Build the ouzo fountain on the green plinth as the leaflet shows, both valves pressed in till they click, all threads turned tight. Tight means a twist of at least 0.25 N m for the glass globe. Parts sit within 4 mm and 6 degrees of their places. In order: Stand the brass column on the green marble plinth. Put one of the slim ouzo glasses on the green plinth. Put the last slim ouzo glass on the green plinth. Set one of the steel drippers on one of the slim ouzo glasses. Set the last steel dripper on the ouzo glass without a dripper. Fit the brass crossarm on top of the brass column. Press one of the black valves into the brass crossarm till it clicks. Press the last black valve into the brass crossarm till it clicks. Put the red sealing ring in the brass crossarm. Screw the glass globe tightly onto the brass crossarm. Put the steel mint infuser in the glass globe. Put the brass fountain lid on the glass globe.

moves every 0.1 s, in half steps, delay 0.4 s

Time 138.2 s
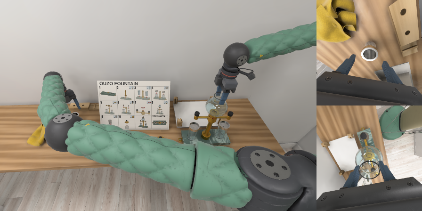C544 R579623390500600499487499401054e703544401 L380681419520597483565500576078e439602323

R501498496500608498500e467450476
R500498498500606500500
R502498498500608500500
R502498498502608500500
R502498498502608500500e459444464
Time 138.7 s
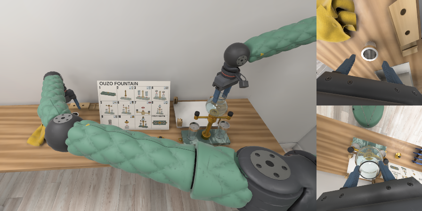C544 R579623390500600499411499454054e701531395 L380680419520597483565500576078e438602323

R502498498500606500500
R502496498500608500500
R502496498502600500500
R500496498502588500500
R500496498502566502500
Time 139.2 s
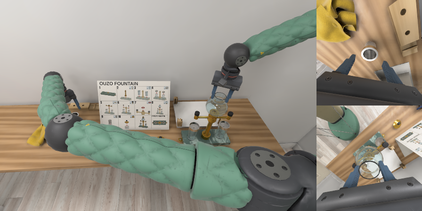C544 R579624390499600500412500548054e695516385 L380680419520597483565500576078e439602323

R502496500502534502500
R504496499
R504496499502504500500
hold
hold
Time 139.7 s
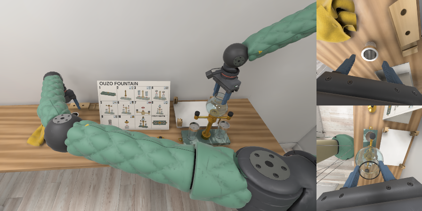C544 R579624390500600500465500594054e687502374 L380681419520597483565500576078e439602323

R500496498502498500513
R502496498502490500500
R502496498502456502500
R505498497500420500500
R505500497500400500500
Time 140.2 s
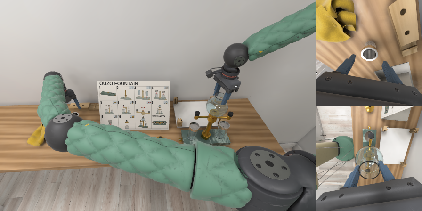C544 R579624390500600500468500595054e686501373 L380681419520597483565500576078e439602323

R504498499500402500483
R503498497500438500500
R501496496500484500500
R499496496500534500500
R501496496500568500500
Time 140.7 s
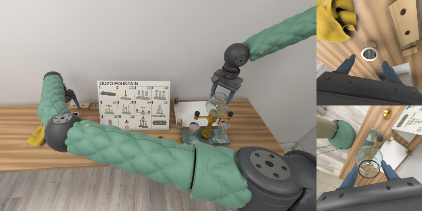C544 R579624390499600500417499555067e694512383 L380680419520597483565500576078e439602323

R501496496502588500500
R502496498502590500493
R502496498500560502500
R502496500500528502500
hold
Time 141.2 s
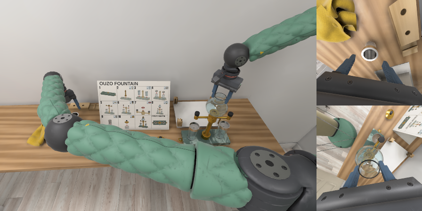C544 R579624390500600500429500571054e693511381 L380681419520597483565500576078e438602323

hold
R502496498502504500504 L503510497
L503524497
L503536497
L501538496500500502473
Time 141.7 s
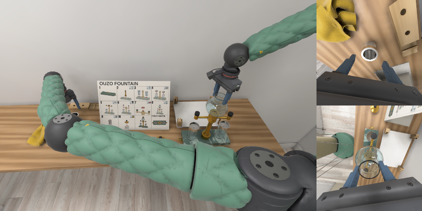C544 R579624390500600500457500590055e689504375 L380681419520597483565500576078e439602323

L501526496
L503510497
hold
hold
L502494498500500500495
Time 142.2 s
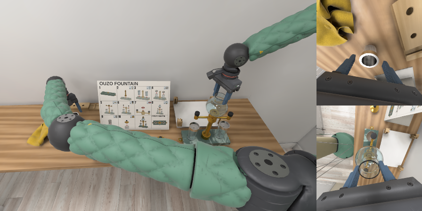C544 R579624390500600500457500590055e688504375 L380689419519597483565500576078e439604325

hold
hold
hold
hold
L503494497
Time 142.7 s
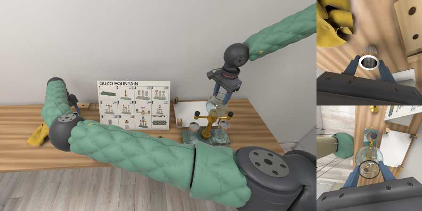C544 R579624390500600500457500590055e688504375 L380690419519597483565501576054e439604325

L503494495
L501494494
L501494496
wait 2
R502496498502494500500 L503482497
R502496498502486500500 L507470495
L519464488
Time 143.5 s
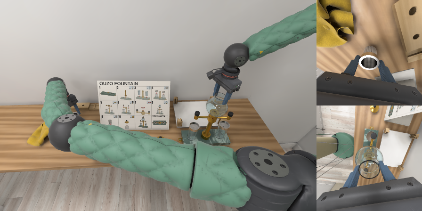C544 R579624390500600500457500590055e688504375 L380690418519597483565500576054e439604325

R502496498502494502513 L536464477
L557464466
R502494498502498500500 L575462458
R503484497 L589462453500502498500
R503472497500500500500 L597462452
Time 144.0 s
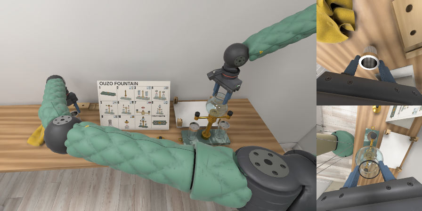C544 R579624390500600500452500588055e689504376 L382685417519597483565501576054e438603322

R508460500 L601462453500504498500
R520456501 L603462454500506498500
R544458504 L602462456498508498500
R569464505 L603460460498508498500e497498460
R594474509 L605458464500508498500e498502463
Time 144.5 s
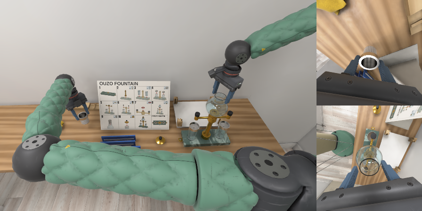C544 R579620390500600500451500587068e690504375 L403676407518597483566501575054e434597300

R611484509500502500500 L606456467500510498500
R616494506 L604454468498510500500
R616506504500504498500 L601454472498510500500
R616514504500504498500 L602454474498510498500
R614518503500506498500e583514478 L601452478500510498500
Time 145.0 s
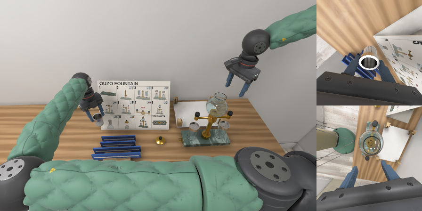C544 R596612392499600500451499587068e706501371 L429667396517597482572500570054e433594282

R614520504e583516476 L603452480500510498500
R616518502500504500500e586520473 L604448483500512498500
R618516502500504500500 L606448483498512500500
R612514503500504500500 L604448487498512500500e497510530
R604512503500504498500 L605446489498512500500
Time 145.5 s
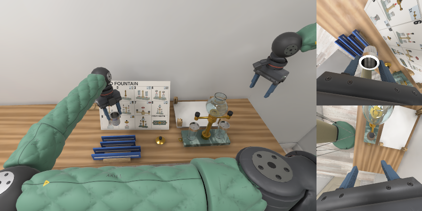C544 R625615393500600501455499589068e733502364 L455655390515597480578501563054e433592275

R585508503500504498500 L601446490500512498500
R561508502 L601446490500512498500
R539510501 L603446491500510498500
R519504498 L604446495498510500500
R507500497 L604446495498512500500
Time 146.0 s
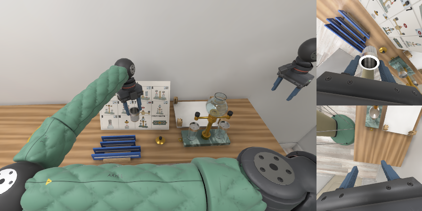C544 R653619395499600501457499590068e758509353 L482643387513597478584501555054e433593278

L605444497500512500500
L601446496500510500500
L605444497500510498500
L605444499500512498500
L604446501500512500500e524492610
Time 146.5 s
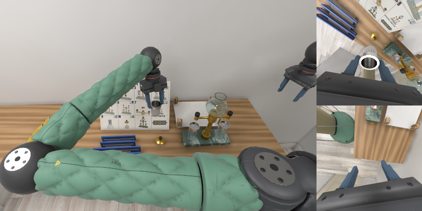C544 R660621395500600501458499591068e766512349 L508630385511597477589501545054e433593292

L604448501498510500500e529486615
L604446501498510500500e533484616
L602450503500508500500e541482616
L606450504500508500500
L605452506500508498500
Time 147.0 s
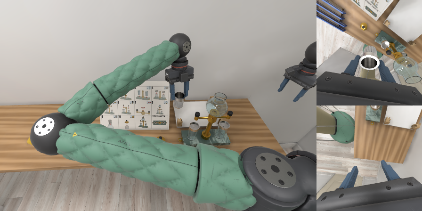C544 R660621395500600501458499591068e766511350 L534616386509597476593501537054e436593316

L605456506500508498500
L603462505500508500500
L591476506500506500500e563478594
L575488505500504500500
L547502502500502498500
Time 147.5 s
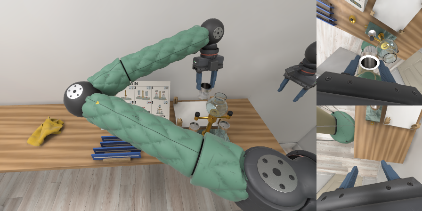C544 R660621395500600501458499591068e765511349 L561604387507597476596501529054e447588345

L525514500
L509512498
L505502497
hold
hold
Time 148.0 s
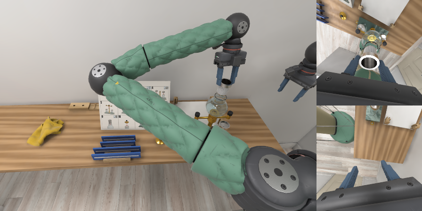C544 R660621395500600501458499591068e765511350 L579601389506597475597501525054e461583366

hold
hold
L500498498
L500500498
hold
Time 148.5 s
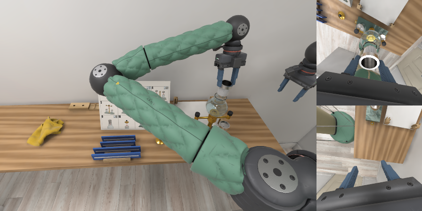C544 R660621395500600501458499591068e765511350 L580603389506597475597500525054e461584367

hold
L503496497
hold
L501498496
L500502498
L500510498
L500522498
L501532496
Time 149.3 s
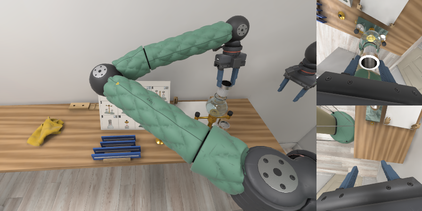C544 R660621395500600501458499591068e765511350 L580603389506597475597500525054e461584367

L503536497
L503536497
L503536497
L502530498e500512500
L502522498
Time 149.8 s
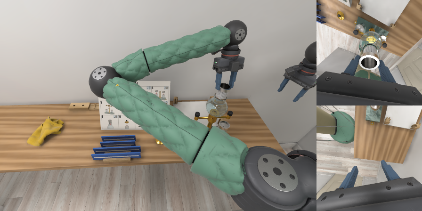C544 R660621395500600501458499591068e765511350 L579608389506597475597500525054e460586366

L502512498
hold
L503498497
hold
hold
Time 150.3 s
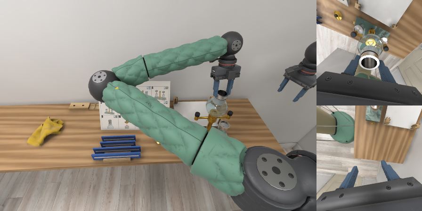C544 R660621395500600501458499591068e765511349 L579617389506597475597500525054e459590365

L500496498500502502514
hold
L503498497500500500500
L503498497
L503490497
L502478498
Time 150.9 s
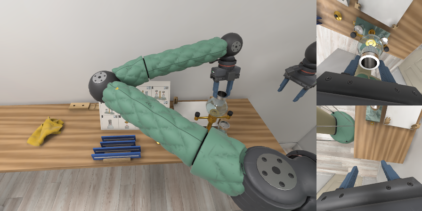C544 R660621395500600501458499591068e765511349 L579618389505597475597501524068e460590365

L498464500500500500477
L489454504
L468454507
L442466513
L419484514502500500500e460502440
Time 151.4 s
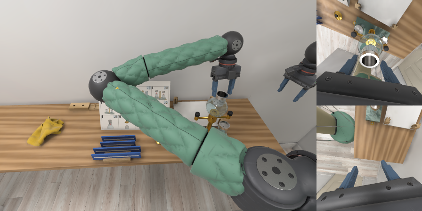C544 R660621395500600501458499591068e765511349 L579615389506597475597501525068e460590365

L409508512
L406532507503500503500
L412552500503500503500
L417566495504500501500
L422574490504500501500
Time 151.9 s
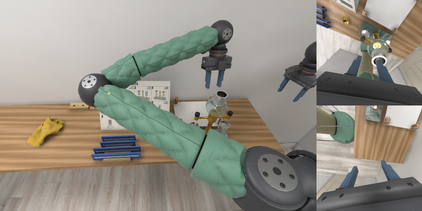C544 R660621395500600501458499591068e765511349 L566608393506597475597500525045e454588357

L427578487506500501500
L429584486505500503500
L434584483505500503500
L438584482506500501500
L440586482506500501500
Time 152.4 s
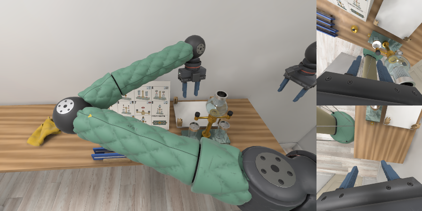C544 R660621395500600501458499591068e766511349 L543624393505597478597500525045e442594333

L443590481
L447592482504500501500
L451594481506500501500
L457596482
L467596484504500501500
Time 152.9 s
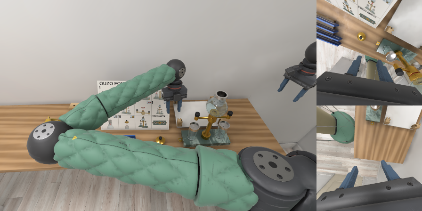C544 R660621395500600501458499591068e766512349 L526647389504598482597500525045e435597311

L476592488504500501500
L485582493
L493564496
L498544498
L500524498
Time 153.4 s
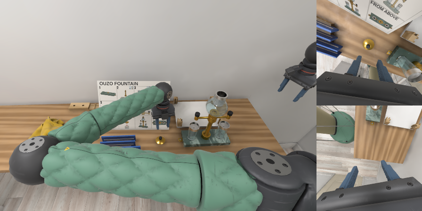C544 R660621395500600501458499591068e766512349 L514673385504599485597500525045e433596297

hold
L502498498
hold
hold
L504510499
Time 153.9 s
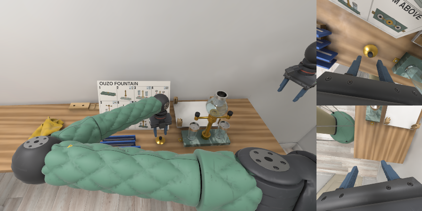C544 R660621395500600501458499591068e766512350 L513687384504599486597500525045e433597298

L506526499502500500500
L504542499
L502546498500500502467
L501532496
L500512498
hold
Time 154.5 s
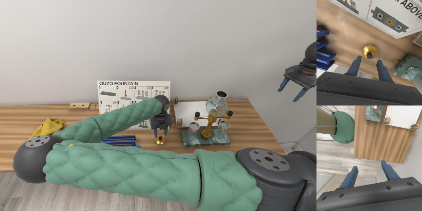C544 R660621395500600501458499591068e766512350 L513690384504599487597500525045e434598299

hold
L502496498502500500493
L502496498
L502496498500500500504
hold
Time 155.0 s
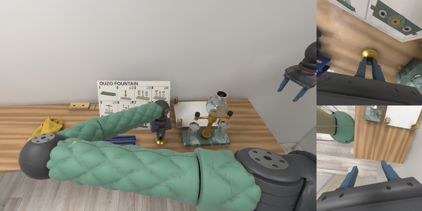C544 R660621395500600501458499591068e766512349 L513697384503599486597501525017e434599302

hold
L500484498
L505470497
L514454501
L530444505
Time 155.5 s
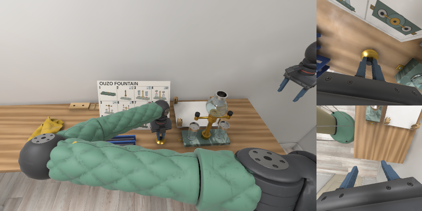C544 R660621395500600501458499591068e766512350 L513697384503599486597501525017e434599302

L545430517500498500500
L558422524500496500500
Re493502511 L563416531500496500500e511508562
L560414532500496500500e513504569
L561406539500496500500e517500578
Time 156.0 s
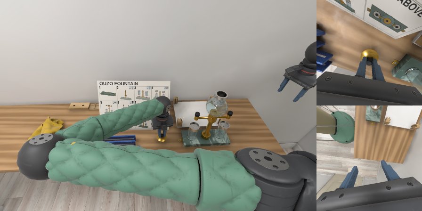C544 R660621395500600501458499591068e766512349 L516689385503599487597501525017e434599302

L558404542500496500500
L550412540500496500500
L550410542500494500500
L550408540500494500500
L549408538500496500500
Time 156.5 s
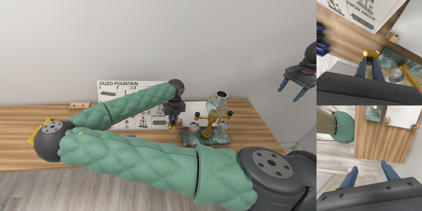C544 R660621395500600501458499591068e766511350 L532666394503599487596501529017e437600319

L549404536500496500500e533482581
L552404532500494500500
L553404527
L557404519500496500500
L558408507500496500500
